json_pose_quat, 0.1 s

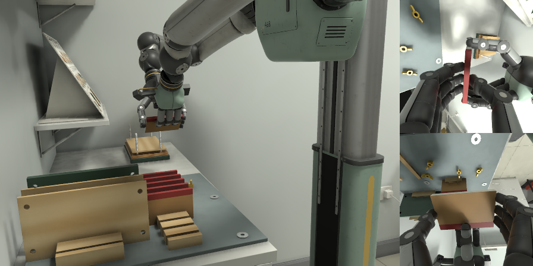R 449 -115 1058, -2 66 -75, -100 -2 0, 99, tips 0 -62 146, 23 55 147, 0 55 147, -23 55 147. L 451 -80 1075, 0 -71 -70, 2 -70 71, 3, tips 0 11 145, 23 -10 146, 0 -10 147, -23 -10 147. Base. Camera 640 908 1236, -28 -94 -21, -96 29 -3
{"right": {"position": [0.449, -0.115, 1.058], "rotation": [0.248, -0.669, 0.653, 0.255], "gripper": 0.099, "thumb": [0.000, -0.062, 0.146], "index": [0.023, 0.055, 0.147], "middle": [0.000, 0.055, 0.147], "ring": [-0.023, 0.055, 0.147]}, "left": {"position": [0.451, -0.080, 1.075], "rotation": [0.386, 0.922, 0.008, -0.002], "gripper": 0.003, "thumb": [0.000, 0.011, 0.145], "index": [0.023, -0.010, 0.146], "middle": [0.000, -0.010, 0.147], "ring": [-0.023, -0.010, 0.147]}, "base": [0.000, 0.000, 0.000]}

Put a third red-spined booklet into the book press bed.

{"right": {"gripper": 0.084, "thumb": [0.000, -0.037, 0.146], "index": [0.023, 0.041, 0.147], "middle": [0.000, 0.040, 0.147], "ring": [-0.023, 0.039, 0.147]}, "left": {"position": [0.451, -0.079, 1.077], "rotation": [0.387, 0.922, 0.007, -0.002], "thumb": [0.000, 0.012, 0.145], "index": [0.023, -0.011, 0.146], "middle": [0.000, -0.011, 0.147], "ring": [-0.023, -0.011, 0.147]}}
